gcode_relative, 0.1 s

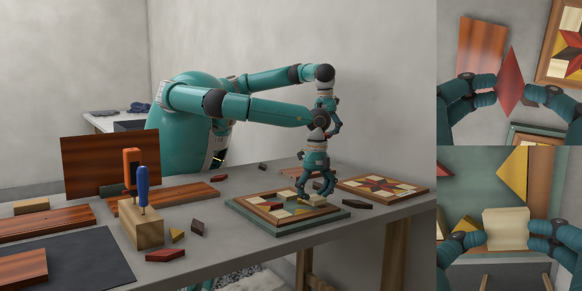R 636 -289 50, 1 -2 -100, 50 87 -1, 44, tips 0 -33 131, 12 28 131, -12 28 131. L 564 74 180, 4 11 -99, 93 -38 -1, 29, tips 0 25 130, 12 -21 131, -12 -21 131. Base. Camera 923 -1303 432, -51 83 -21, 85 52 -1

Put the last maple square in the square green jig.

T1 G91 G1 X0.3 Y0.1 Z0.4 A0.1 B0.1 C0.6 S29.1
T2 G91 G1 X0.0 Y0.0 Z0.0 A0.0 B0.0 C0.0 S14.0
